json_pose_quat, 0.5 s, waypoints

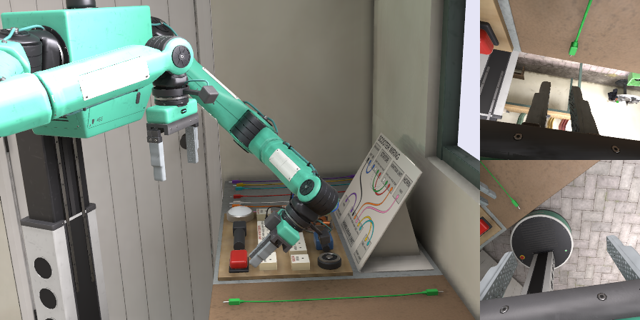R 456 -245 375, 0 0 -100, 1 -100 0, 110. L 517 -42 96, -64 -30 -71, 43 -90 -1, 24. Base. Camera 1026 -1109 671, -43 86 -27, 90 43 -5
{"right": {"position": [0.456, -0.245, 0.375], "rotation": [0.000, 1.000, 0.005, -0.002], "gripper": 0.110}, "left": {"position": [0.517, -0.042, 0.096], "rotation": [0.082, 0.900, 0.206, -0.375], "gripper": 0.024}, "base": [0.000, 0.000, 0.000]}

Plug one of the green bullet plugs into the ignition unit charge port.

{"left": {"position": [0.512, -0.066, 0.044], "rotation": [0.092, 0.884, 0.202, -0.410]}}
